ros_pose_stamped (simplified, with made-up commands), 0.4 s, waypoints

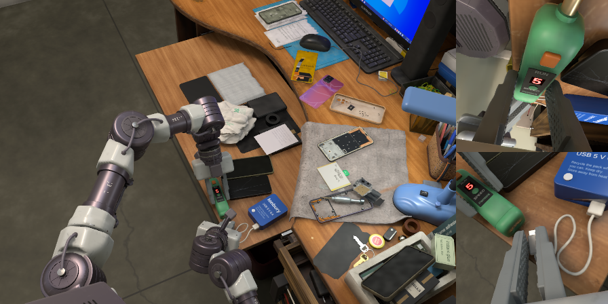R 488 302 668, 61 47 -64, 61 -79 0, 11. L 501 374 676, -14 -56 -82, 97 -23 0, 34. Camera 146 -228 1833, 32 51 -80, 84 -54 0
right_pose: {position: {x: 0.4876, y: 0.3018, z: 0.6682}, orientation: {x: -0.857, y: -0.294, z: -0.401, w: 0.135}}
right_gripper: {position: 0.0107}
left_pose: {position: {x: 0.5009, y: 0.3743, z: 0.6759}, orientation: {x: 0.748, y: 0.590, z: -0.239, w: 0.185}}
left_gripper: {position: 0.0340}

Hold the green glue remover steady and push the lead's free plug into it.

right_pose: {position: {x: 0.4872, y: 0.3068, z: 0.6722}, orientation: {x: -0.804, y: -0.419, z: -0.374, w: 0.196}}
right_gripper: {position: 0.0000}
left_pose: {position: {x: 0.5010, y: 0.3739, z: 0.6749}, orientation: {x: 0.749, y: 0.590, z: -0.236, w: 0.187}}
left_gripper: {position: 0.0147}
